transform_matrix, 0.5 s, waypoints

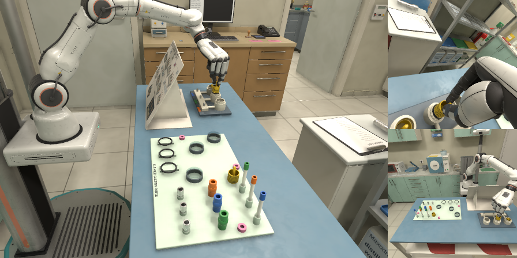R 743 172 119, 3 -5 -100, 66 -75 6, 0, tips 22 55 176, 23 78 178, 9 64 89, -15 61 79, -31 59 72. Base. Camera 440 -939 541, 15 84 -52, 99 -16 4
matrix: 0.754 0.656 0.029 0.743 0.656 -0.753 -0.051 0.172 -0.012 0.057 -0.998 0.119; gripper: 0.000; thumb: 0.022 0.055 0.176; index: 0.023 0.078 0.178; middle: 0.009 0.064 0.089; ring: -0.015 0.061 0.079; little: -0.031 0.059 0.072
base: 0.000 0.000 0.000

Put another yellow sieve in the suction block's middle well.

matrix: 0.754 0.656 0.034 0.743 0.657 -0.753 -0.046 0.171 -0.004 0.057 -0.998 0.111; thumb: 0.024 0.066 0.173; index: 0.025 0.067 0.175; ring: -0.015 0.062 0.079; little: -0.030 0.059 0.073
